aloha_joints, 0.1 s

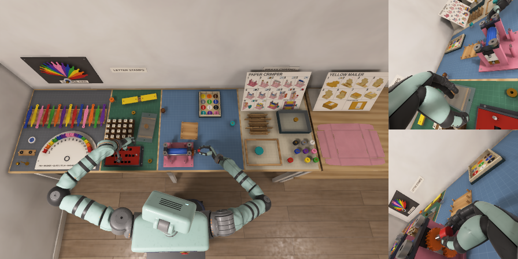R joints 22 59 -35 108 131 -15 33, 483 -147 93, 2 100 -3, 95 -3 -31, 12, tips 12 24 104, 20 50 106, 5 48 105. L joints 82 93 -71 116 112 -54 17, 489 268 199, 0 1 -100, -77 64 0, 38, tips 13 -14 104, 20 -64 105, 5 -64 105. Torso joints 218. Base. Camera 107 -100 1420, 37 -1 -93, -2 -100 0
[1.430, 1.620, -1.237, 2.030, 1.960, -0.941, 0.303, 0.47, 0.013, -0.014, 0.104, 0.020, -0.064, 0.105, 0.005, -0.064, 0.105, 0.387, 1.034, -0.611, 1.889, 2.290, -0.269, 0.572, 0.15, 0.012, 0.024, 0.104, 0.020, 0.050, 0.106, 0.005, 0.048, 0.105, 0.218, 0.000, 0.000, 0.000]

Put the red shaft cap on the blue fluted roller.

[1.430, 1.620, -1.237, 2.031, 1.960, -0.941, 0.303, 0.47, 0.013, -0.014, 0.104, 0.020, -0.064, 0.105, 0.005, -0.064, 0.105, 0.372, 1.010, -0.594, 1.882, 2.298, -0.282, 0.561, 0.00, 0.013, 0.033, 0.102, 0.019, 0.042, 0.103, 0.005, 0.045, 0.105, 0.218, 0.000, 0.000, 0.000]
